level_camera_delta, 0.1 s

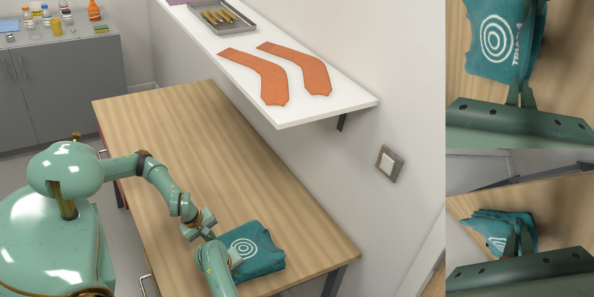R 69 1073 735, 34 86 37, -80 47 -37, 8. L 2 1073 854, 49 87 5, -80 47 -37, 7. Base. Camera 1142, 2 62 78, 100 -3 0

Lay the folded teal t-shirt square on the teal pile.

R499501500499500501540 L499501500499500500540 B500500500
